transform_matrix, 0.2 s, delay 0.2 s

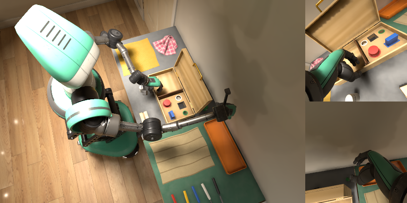R 708 -312 225, 8 57 -82, 87 -44 -22, 38, tips 15 20 124, 24 73 125, 7 74 125, -10 40 66, -22 39 60. L 417 -49 80, 0 -11 -99, -100 2 -1, 23, tips 15 -28 124, 23 -66 125, 6 -66 125, -10 -40 66, -22 -39 59. Base. Camera 210 -546 1230, 13 35 -93, 94 -34 0
right matrix: 0.485 0.871 0.078 0.708 0.697 -0.439 0.567 -0.312 0.528 -0.221 -0.820 0.225; gripper: 0.038; thumb: 0.015 0.020 0.124; index: 0.024 0.073 0.125; middle: 0.007 0.074 0.125; ring: -0.010 0.040 0.066; little: -0.022 0.039 0.060
left matrix: -0.016 -1.000 0.005 0.417 -0.994 0.016 -0.112 -0.049 0.112 -0.007 -0.994 0.080; gripper: 0.023; thumb: 0.015 -0.028 0.124; index: 0.023 -0.066 0.125; middle: 0.006 -0.066 0.125; ring: -0.010 -0.040 0.066; little: -0.022 -0.039 0.059
base: 0.000 0.000 0.000

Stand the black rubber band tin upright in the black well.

right index: 0.024 0.072 0.125; little: -0.021 0.039 0.059
left matrix: -0.008 -1.000 0.006 0.418 -0.994 0.008 -0.106 -0.049 0.106 -0.007 -0.994 0.066; gripper: 0.022; thumb: 0.015 -0.030 0.124; index: 0.023 -0.064 0.125; ring: -0.010 -0.040 0.065; little: -0.021 -0.039 0.059
